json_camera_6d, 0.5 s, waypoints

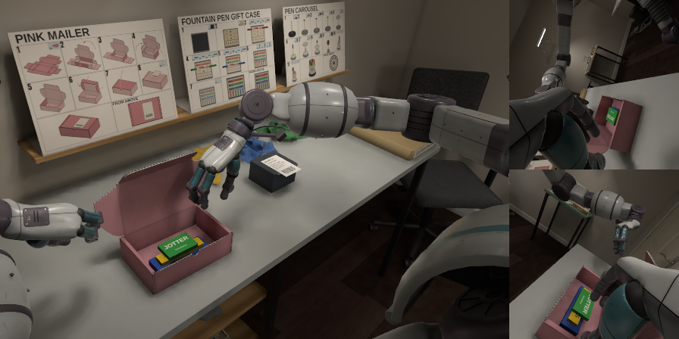R -104 70 1035, -19 88 44, -68 21 -71, 53, tips 21 21 153, 30 94 155, 6 94 154. L -367 139 838, -4 35 94, -96 24 -13, 28, tips 21 -34 153, 30 -82 154, 6 -83 154. Base. Camera 763, 10 -85 -52
{"right": {"position": [-0.104, 0.070, 1.035], "rotation": [0.712, 0.431, -0.554, -0.675, 0.205, -0.709], "gripper": 0.053, "thumb": [0.021, 0.021, 0.153], "index": [0.030, 0.094, 0.155], "middle": [0.006, 0.094, 0.154]}, "left": {"position": [-0.367, 0.139, 0.838], "rotation": [0.274, 0.906, -0.322, -0.961, 0.244, -0.130], "gripper": 0.028, "thumb": [0.021, -0.034, 0.153], "index": [0.030, -0.082, 0.154], "middle": [0.006, -0.083, 0.154]}, "base": [0.000, 0.000, 0.000]}

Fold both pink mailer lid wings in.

{"right": {"position": [-0.053, 0.016, 1.102], "rotation": [0.797, 0.557, -0.233, -0.397, 0.191, -0.898], "gripper": 0.031, "thumb": [0.021, 0.031, 0.152], "index": [0.030, 0.081, 0.154], "middle": [0.006, 0.083, 0.154]}, "left": {"position": [-0.394, 0.119, 0.877], "rotation": [-0.160, 0.981, -0.109, -0.981, -0.146, 0.129], "gripper": 0.028, "thumb": [0.021, -0.034, 0.153], "index": [0.030, -0.082, 0.154], "middle": [0.006, -0.083, 0.154]}, "base": [0.000, 0.000, 0.000]}
